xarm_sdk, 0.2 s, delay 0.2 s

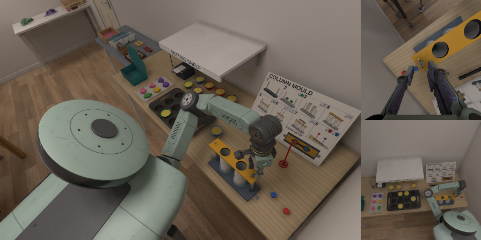R 444 -300 1032, -1 -1 -100, 81 59 -1, 32. Base. Camera 51 -365 1764, 49 48 -73, 54 -82 -18
arm.set_servo_cartesian([443.9, -300.3, 1032.4, -179.6, 0.1, 126.1])
arm.set_gripper_position(224)
base.move(0.0, 0.0, 0.0)

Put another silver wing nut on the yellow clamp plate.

arm.set_servo_cartesian([468.5, -363.6, 1032.4, -179.9, -0.1, 125.3])
